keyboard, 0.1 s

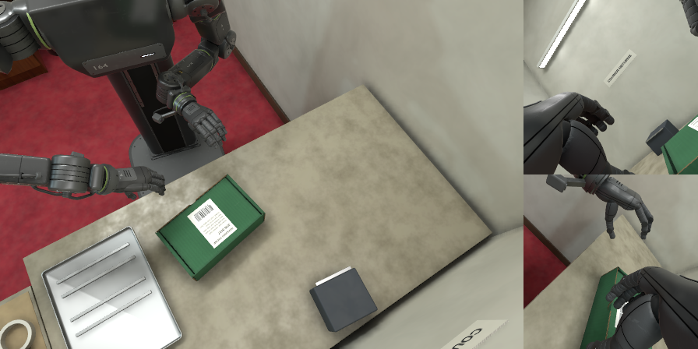R -265 794 300, 7 99 -13, 87 0 48, 51, tips 13 8 105, 18 71 105, 3 70 105, -10 71 102, -23 72 92. L -107 790 430, 57 57 -59, -35 82 46, 60, tips 13 -3 104, 18 -76 105, 4 -75 105, -10 -76 102, -23 -75 91. Base. Camera 950, 2 92 40, 100 -3 0

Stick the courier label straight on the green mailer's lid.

R> a3 w1 L> x1
